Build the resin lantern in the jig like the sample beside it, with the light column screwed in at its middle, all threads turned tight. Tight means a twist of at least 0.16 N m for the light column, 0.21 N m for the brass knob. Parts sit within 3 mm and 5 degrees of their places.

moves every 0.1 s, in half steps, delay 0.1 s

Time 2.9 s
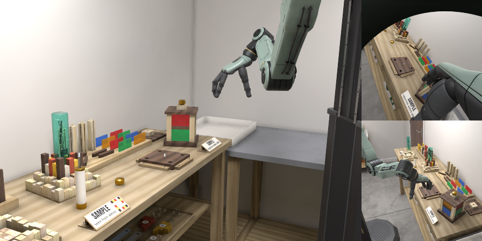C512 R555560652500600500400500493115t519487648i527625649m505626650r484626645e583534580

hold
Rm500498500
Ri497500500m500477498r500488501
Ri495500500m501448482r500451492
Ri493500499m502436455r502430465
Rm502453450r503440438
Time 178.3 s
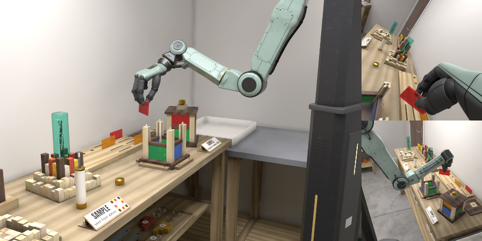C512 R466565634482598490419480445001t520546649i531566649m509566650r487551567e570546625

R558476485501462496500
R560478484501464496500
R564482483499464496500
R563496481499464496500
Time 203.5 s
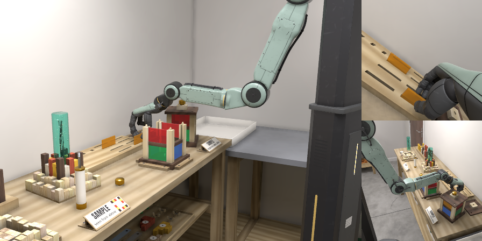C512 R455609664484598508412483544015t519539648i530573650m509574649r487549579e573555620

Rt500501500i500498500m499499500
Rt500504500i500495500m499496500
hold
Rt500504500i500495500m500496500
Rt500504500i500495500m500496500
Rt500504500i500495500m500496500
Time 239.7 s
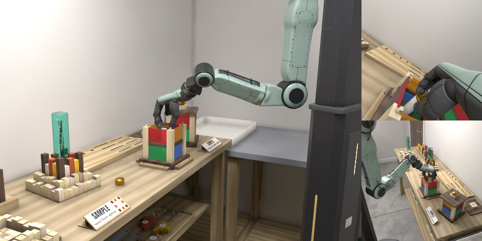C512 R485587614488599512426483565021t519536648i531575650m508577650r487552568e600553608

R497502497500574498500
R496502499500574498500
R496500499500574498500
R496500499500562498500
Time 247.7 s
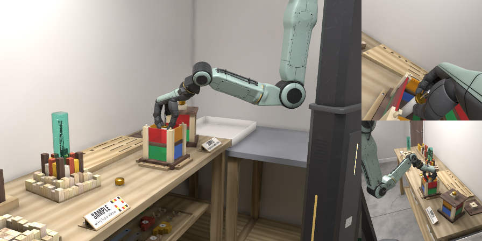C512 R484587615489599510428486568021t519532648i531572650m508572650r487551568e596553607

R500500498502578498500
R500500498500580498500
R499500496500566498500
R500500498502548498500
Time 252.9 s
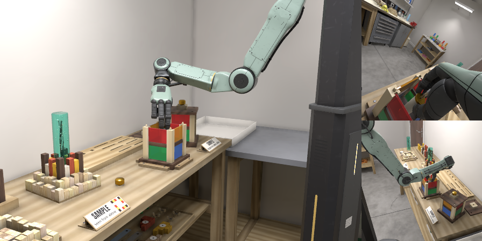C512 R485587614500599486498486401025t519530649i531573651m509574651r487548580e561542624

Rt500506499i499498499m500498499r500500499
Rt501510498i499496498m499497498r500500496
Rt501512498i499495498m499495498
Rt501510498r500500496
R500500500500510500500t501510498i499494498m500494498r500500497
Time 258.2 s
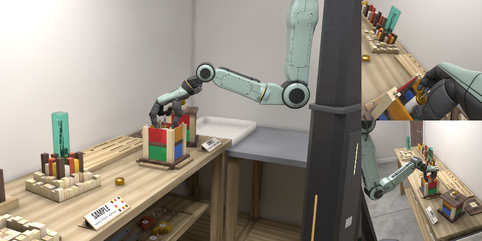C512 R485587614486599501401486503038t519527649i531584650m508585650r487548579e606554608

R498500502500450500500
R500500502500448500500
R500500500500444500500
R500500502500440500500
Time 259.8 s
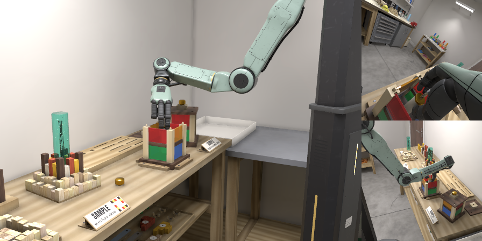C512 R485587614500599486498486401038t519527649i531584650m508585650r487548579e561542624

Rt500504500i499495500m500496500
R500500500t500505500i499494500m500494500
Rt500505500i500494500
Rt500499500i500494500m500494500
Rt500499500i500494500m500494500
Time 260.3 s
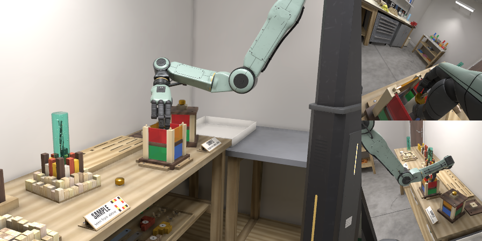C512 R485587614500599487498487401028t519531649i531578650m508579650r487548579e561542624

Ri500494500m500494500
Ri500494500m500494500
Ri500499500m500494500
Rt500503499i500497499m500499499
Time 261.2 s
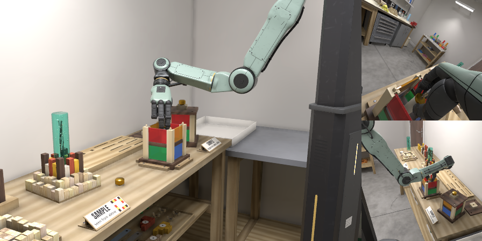C512 R485587614500599486497486401022t519532649i531573650m508572650r487549576e562543624

R500500502500548500500t501508498r500500497
R502500502500570500500t501509498i499493498m500496498r500501497
R502500500500582502500t501510498m500495498r500501497
R502500500500586502500r500501497
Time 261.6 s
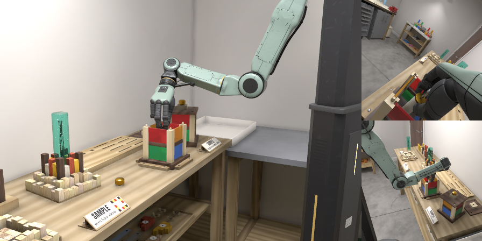C512 R484587614495599488456487411021t519532648i531573650m508573650r487549572e578549619

R502500500500584502500r500501497
R502500500500574502500i498493498
R502500500502566502500
R502500500502562500500t503510498r500502499
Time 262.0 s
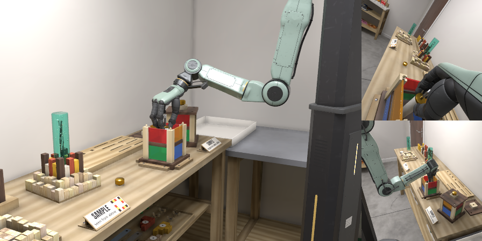C512 R484587615489599493413487452021t518532648i531572650m508572650r487550569e596553611

R502500500500558500500
R502500500500554502500
R502500500502552502500
R502500500502552500500
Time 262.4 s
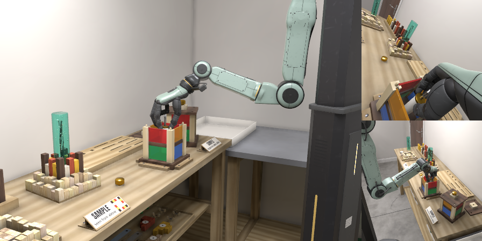C512 R484587615487599499401487493021t519532649i531573650m508572650r487552568e605554608

R502500500502550500500
R502500498502550500500
R502500498502552500500
R502500500502552500500
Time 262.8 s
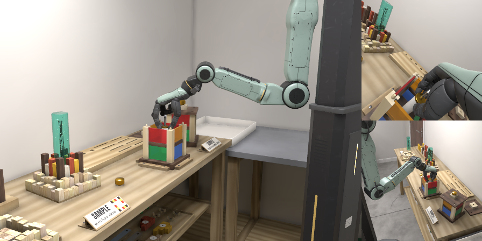C512 R484587615488599504406487532021t519532649i531573651m508572650r487552568e605554608

R502500500500554500500
R502500498500560500500
R500500498502566500500
R500500498502570498500
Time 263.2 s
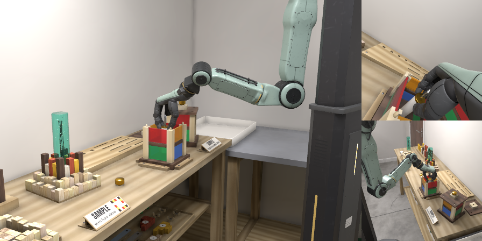C512 R485587615490599509429486569021t519532649i531573651m508572650r487552568e596553607

R500500498502578498500
R500500498500578498500
R500500498500564498500
R500500498502546498500
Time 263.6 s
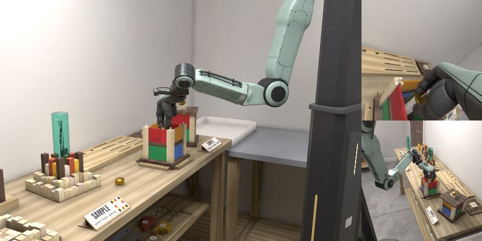C512 R485587615496599513478486597021t519532649i531573651m508572650r487552568e578550601

R500498498500524498500
hold
hold
R502500498500498500500t501506499i499495499m500497499
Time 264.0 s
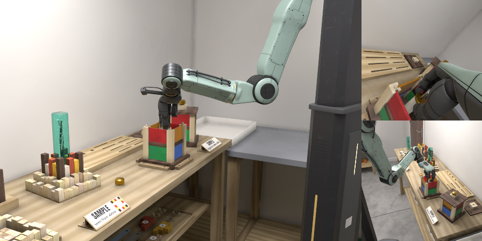C512 R485587615499599514494486599021t519532649i531573651m508572650r487552568e574548600

R500500498500496500500t500502500i500498500m500499500
R500500500t500499500i500500499m500501500
R502500500500494500500i500500499
R500500500500480500500t500499500i500501500m500501500
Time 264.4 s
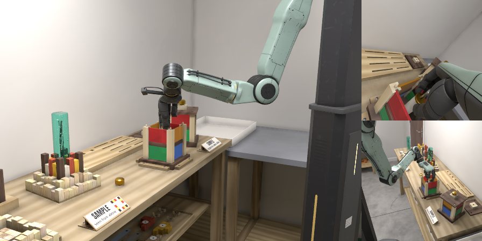C512 R485587615499599514491486599023t519531649i531574651m508573650r487552568e575549600

R500500500500462500500t500499500i500501500m500501500
R502500500500440500500t500496500i499503500m500504500
R502500500500424500500t500494499i499508499m500510499r500498504
R502498502498424502500t500494500i500510500m500512499r500499506
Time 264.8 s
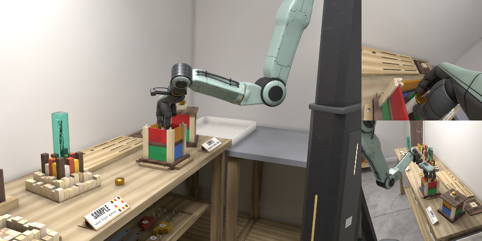C512 R485587615495599513457486589029t519529649i531576650m508576650r487552568e589552604

R500500502498430502500t500498500i500507500m500507500r500499506
R500502500500432500500t500501500r500499506
R500500500500438500500t500503500r500498505
R500500500498444502500m500499500r500498505
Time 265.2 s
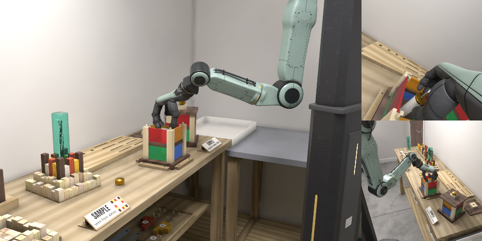C512 R485587615490599508417487554040t519526648i531585650m508585650r487550576e602553608

R500500502498448502500
R500500502498450500500
R500500502498450500500
R500500502498450500500
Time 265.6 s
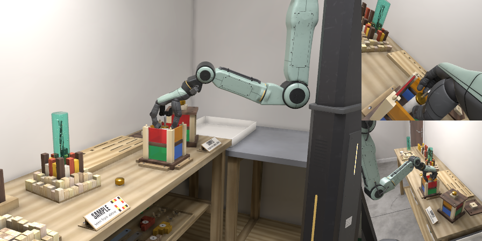C512 R485587615487599503402487517038t519527649i531585650m508585650r487548580e606553608

R500500500498450500500
R498500500500450500500
R500500502500448500500
R500500502498444500500
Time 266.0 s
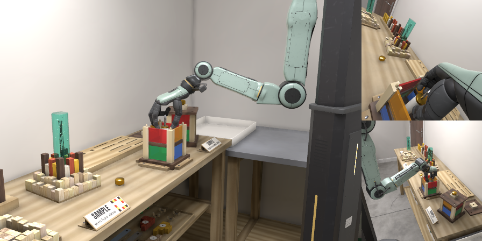C512 R485587614487599498403487478038t519527649i531585650m508585650r487548580e601553609

R498500502498440500500
R498500500500436500500
R498500500500428498500
R498500502500420498500
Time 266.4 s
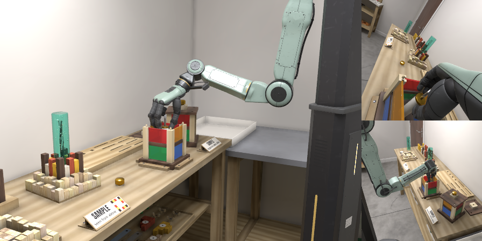C512 R485587614489599491425486436038t519527649i531585650m508585650r487548580e587552615

R498500502500416498500
R500500500499416496500
R500500500499426496500
R500500500502444498500
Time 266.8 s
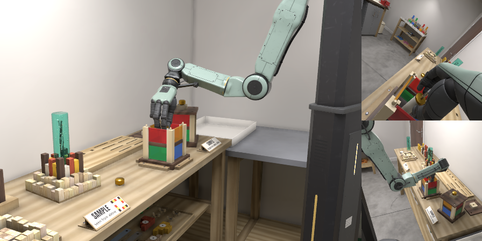C512 R485587614496599486477486404038t519527649i531585650m508585650r487548580e566545623

R500498498502466498500
R502498500500486498500
hold
hold
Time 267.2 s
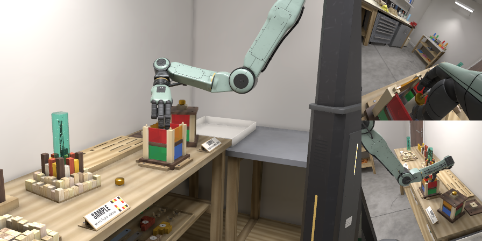C512 R485587614500599486498486401038t519527649i531585650m508585650r487548580e561542624

Ri500498500
Rt500503500i500495500m500496500
Rt500505500i500494500m500495500
Ri500494500m500495500
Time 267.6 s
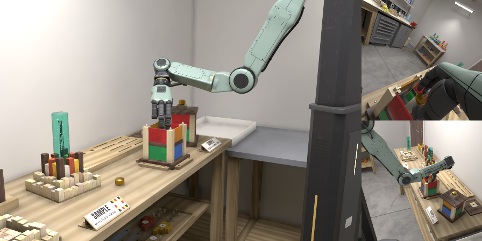C512 R485587614500599486498486401034t519529649i531582650m508583650r487548580e561542624

R500500500t500504500i500494500m500495500
Rt500499500i500494500m500495500
Ri500494500m500495500
Ri500493500m500495500
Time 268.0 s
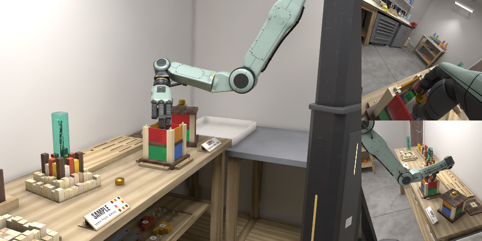C512 R485587614500599486498486401025t519531649i531575651m508576650r487548580e561542624

Ri500499499m500495500
R500500500m500498500
Rt501505499i499495498m500499499r500500499
Rt501509498i499493499m500498498r500500497
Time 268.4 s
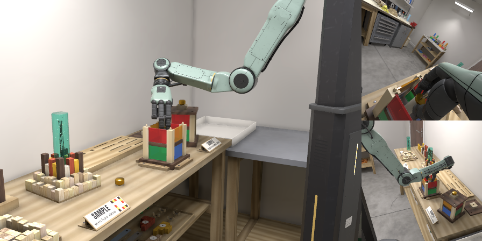C512 R485587614500599486498486401024t519529649i531573650m508573651r487548580e561542624

Rm500497498r500500496
R500500500500512500500
R500500500500530500500r500500497
R500500502502550500500r500500497
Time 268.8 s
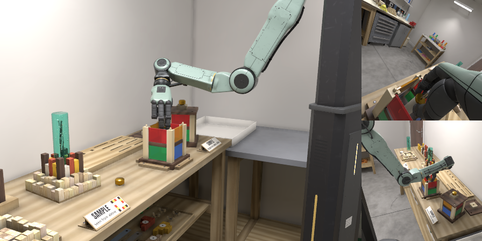C512 R485587614499599486491486401022t519531648i531571651m508573649r487548576e564544623

R502500502502572502500r500500497
R502500500500582502500t501508499i499494498m500496499r500501497
R502500500500584502500t501509499i499493498r500501497
R502500500500584502500t502510498m500495498r500501497
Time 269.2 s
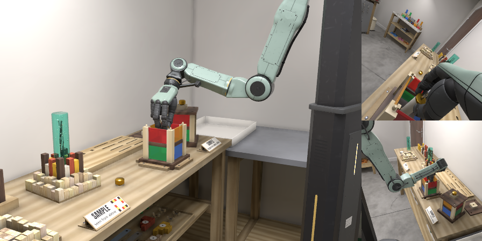C512 R485587614493599489441487421022t518531648i531571650m508573650r487549572e584551616

R502500500500574502500r500501497
R502502500502566502500t503510498
R502502498502562500500r500501498
R502502500502558500500
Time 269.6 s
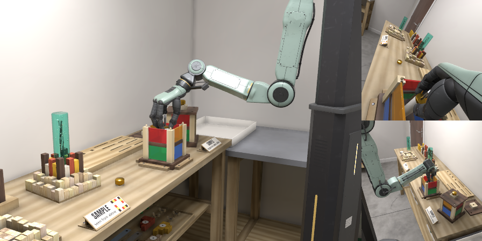C512 R484587614488599495408487464021t518532648i532571651m508573650r487550569e600553610

R502502500502554502500
R502502498502550502500
R502502498500550500500
R502502500500552500500
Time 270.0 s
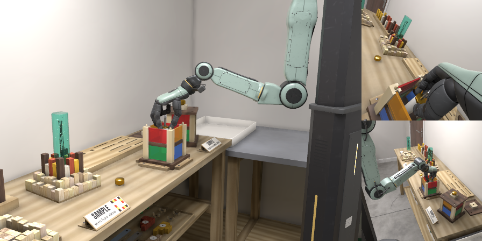C512 R484587614487599501401487504021t519532648i532571651m508573650r487551568e606553608

R502502498502550500500
R502500498502550500500
R500500498502552500500
R500502498502554500500
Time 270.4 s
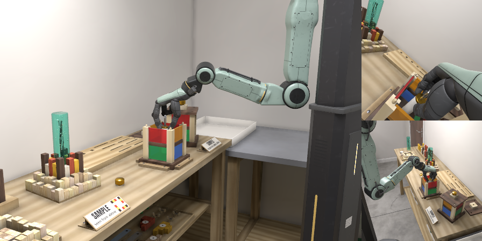C512 R484587615487599506410486542021t519532648i532571651m508574650r487551568e604554608

R500502498502560498500
R500500498502566498500
R500500498502570498500
R500502498502578498500t504510498r499501500
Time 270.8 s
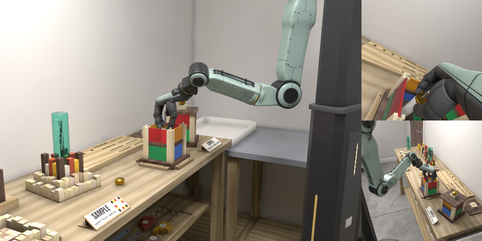C512 R484587615491599511439486578021t519532648i532571651m508573650r487551568e591553605

R500500498502580498500
R500500498502564498500
R498500498500546498500
R500500498500524498500
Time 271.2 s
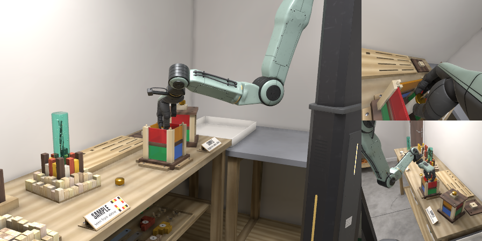C512 R485587615498599514487485598021t519532648i532571651m508573650r486552568e575549600

hold
R500500498
Rt503506499i498494498m499497499
Rt502505499i499496499m500497499
